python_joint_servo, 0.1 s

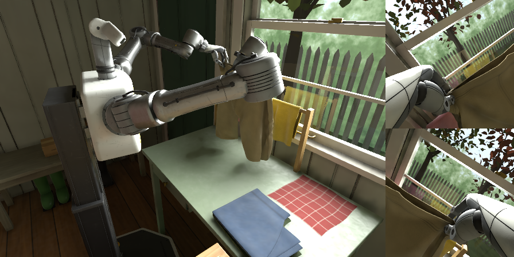R joints 101 62 -86 111 54 -49 77, 733 -81 1303, 31 19 -93, 90 26 35, 0, tips 19 53 131, 28 63 137, 6 59 135, -11 52 131. L joints 103 80 -90 125 52 -58 86, 679 227 1301, 33 -9 -94, -94 -1 -33, 0, tips 20 -55 129, 22 -68 137, 5 -60 134, -11 -57 132. Torso joints 797. Base. Camera 13 -903 1598, 34 82 -46, 92 -40 -2
right.servo_j([1.771, 1.077, -1.508, 1.939, 0.946, -0.859, 1.344])
right.gripper.move(0.000)
right.move_thumb(0.019, 0.053, 0.131)
right.move_index(0.028, 0.063, 0.137)
right.move_middle(0.006, 0.059, 0.135)
right.move_ring(-0.011, 0.052, 0.131)
left.servo_j([1.795, 1.394, -1.579, 2.182, 0.909, -1.007, 1.507])
left.gripper.move(0.000)
left.move_thumb(0.020, -0.055, 0.129)
left.move_index(0.022, -0.068, 0.137)
left.move_middle(0.005, -0.060, 0.134)
left.move_ring(-0.011, -0.057, 0.132)
torso.move(0.797)
base.move(0.000, 0.000, 0.000)

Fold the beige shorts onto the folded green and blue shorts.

right.servo_j([1.750, 1.051, -1.512, 1.928, 0.926, -0.862, 1.357])
right.move_thumb(0.022, 0.082, 0.113)
right.move_index(0.020, 0.034, 0.123)
right.move_middle(0.005, 0.047, 0.129)
left.servo_j([1.757, 1.402, -1.587, 2.179, 0.871, -0.980, 1.500])
left.move_thumb(0.022, -0.080, 0.114)
left.move_index(0.021, -0.039, 0.124)
left.move_middle(0.006, -0.051, 0.129)
